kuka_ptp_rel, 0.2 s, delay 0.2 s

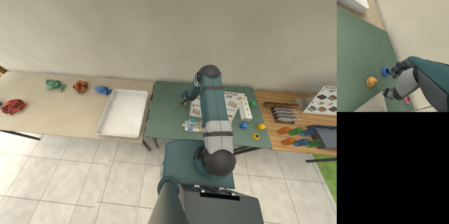R joints -6 69 95 -24 -25, 641 60 136, 12 -25 -96, 90 44 0, 41, tips 15 19 125, 24 75 126, 6 75 125. Torso joints 924. Base. Camera 4 179 1037, 46 4 -88, 9 -100 0

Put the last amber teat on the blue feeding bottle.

PTP_REL {A1 -0.01, A2 3.81, A3 -3.91, A4 0.10, A5 0.01}
